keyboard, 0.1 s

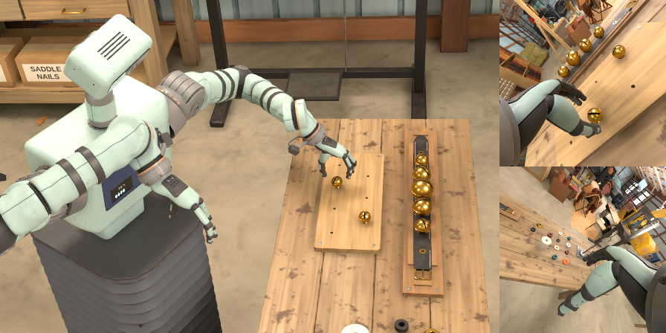R -212 945 1045, 0 100 0, 79 0 -61, 81, tips 13 -10 103, 18 89 104, 3 90 105. L 90 1264 1555, 0 100 0, -99 0 16, 49, tips 13 -8 105, 18 -71 106, 4 -70 106. Base. Camera 2123, -7 61 79, 99 11 0

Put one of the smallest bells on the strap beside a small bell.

L> f8 x3 thumb 0 -4 0 index 0 2 0 middle 0 3 0
